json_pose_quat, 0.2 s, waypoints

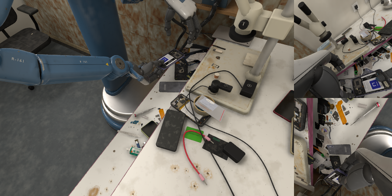R 381 -122 157, 26 97 -3, -3 -2 -100, 1, tips 21 60 175, 33 82 178, 8 83 177, -14 60 79, -31 59 72. L 417 -5 256, 0 0 -100, -100 0 0, 92, tips 21 -10 177, 33 -123 178, 9 -123 178, -14 -57 94, -31 -55 85. Camera 739 -696 797, -38 46 -80, 83 54 -9
{"right": {"position": [0.381, -0.122, 0.157], "rotation": [0.692, -0.710, 0.102, -0.084], "gripper": 0.001, "thumb": [0.021, 0.060, 0.175], "index": [0.033, 0.082, 0.178], "middle": [0.008, 0.083, 0.177], "ring": [-0.014, 0.060, 0.079], "little": [-0.031, 0.059, 0.072]}, "left": {"position": [0.417, -0.005, 0.256], "rotation": [0.001, -0.707, 0.707, 0.002], "gripper": 0.092, "thumb": [0.021, -0.010, 0.177], "index": [0.033, -0.123, 0.178], "middle": [0.009, -0.123, 0.178], "ring": [-0.014, -0.057, 0.094], "little": [-0.031, -0.055, 0.085]}}

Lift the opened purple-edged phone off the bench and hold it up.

{"right": {"position": [0.391, -0.106, 0.168], "rotation": [0.700, -0.709, 0.071, -0.053], "gripper": 0.000, "thumb": [0.025, 0.086, 0.164], "index": [0.031, 0.067, 0.172], "middle": [0.008, 0.071, 0.171], "little": [-0.030, 0.059, 0.072]}, "left": {"rotation": [0.000, -0.707, 0.707, 0.001], "thumb": [0.022, -0.009, 0.177], "index": [0.033, -0.124, 0.178], "ring": [-0.015, -0.057, 0.094], "little": [-0.029, -0.055, 0.085]}}
